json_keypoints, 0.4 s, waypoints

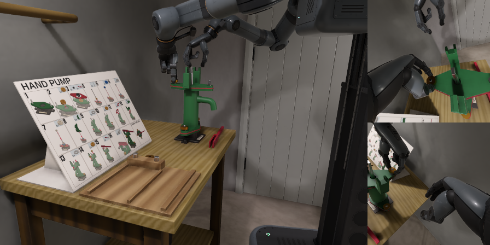R 508 -192 265, -2 16 -99, 99 13 0, 38, tips 17 19 123, 26 74 125, 6 74 125, -13 40 66. L 574 -2 219, -12 1 -99, -27 96 4, 8, tips 15 -30 122, 25 -66 124, 6 -44 64, -13 -42 58. Base. Camera 396 1016 326, 13 -96 -26, -99 -14 1
{"right": {"points": [510.4, -212.0, 383.4, 478.5, -196.1, 265.1, 536.5, -188.6, 265.0], "thumb": [17.0, 19.3, 123.0], "index": [26.0, 74.1, 125.0], "middle": [5.6, 74.4, 124.8], "ring": [-13.1, 40.4, 66.4]}, "left": {"points": [587.5, -2.9, 337.7, 569.7, 11.6, 219.1, 577.4, -15.7, 218.0], "thumb": [14.7, -30.0, 122.3], "index": [25.2, -65.7, 124.2], "middle": [5.6, -44.2, 64.5], "ring": [-13.4, -41.6, 57.6]}, "base": [0.0, 0.0, 0.000]}

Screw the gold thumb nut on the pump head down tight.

{"right": {"points": [510.5, -211.3, 384.0, 478.6, -195.8, 265.7, 536.6, -188.0, 265.5], "thumb": [17.0, 19.4, 123.0], "index": [26.1, 74.1, 125.0], "ring": [-13.2, 40.4, 66.5]}, "left": {"points": [587.4, -8.6, 337.7, 574.0, 6.0, 218.9, 573.6, -14.0, 218.2], "thumb": [24.1, -69.3, 102.1], "index": [22.2, -25.6, 101.6], "middle": [5.6, -44.2, 64.4], "ring": [-13.4, -42.8, 56.4]}}
